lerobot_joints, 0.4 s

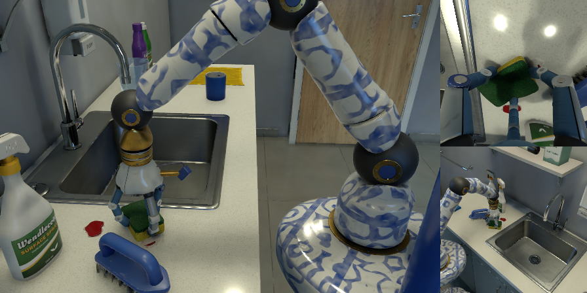R joints -20 31 19 102 -12 49 -56, 449 263 934, 1 1 -100, -17 99 1, 59, tips 0 -41 147, 31 18 147, -31 18 147. Torso joints 537. Camera -48 668 1450, 52 -71 -48, -81 -59 0
{"j1.pos": -19.8, "j2.pos": 30.8, "j3.pos": 18.6, "j4.pos": 101.6, "j5.pos": -12.5, "j6.pos": 48.7, "j7.pos": -55.9, "grip.pos": 41, "thumb_x.pos": 0.0, "thumb_y.pos": -40.7, "thumb_z.pos": 146.9, "index_x.pos": 30.6, "index_y.pos": 18.1, "index_z.pos": 146.8, "middle_x.pos": -30.8, "middle_y.pos": 18.2, "middle_z.pos": 146.9, "t1.pos": 536.7}

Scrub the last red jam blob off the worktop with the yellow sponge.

{"j1.pos": -21.0, "j2.pos": 27.9, "j3.pos": 19.2, "j4.pos": 107.1, "j5.pos": -12.2, "j6.pos": 46.6, "j7.pos": -53.5, "grip.pos": 31, "thumb_x.pos": 0.0, "thumb_y.pos": -37.5, "thumb_z.pos": 145.8, "index_x.pos": 27.0, "index_y.pos": 15.3, "index_z.pos": 146.1, "middle_x.pos": -27.0, "middle_y.pos": 15.4, "middle_z.pos": 146.2, "t1.pos": 536.5}
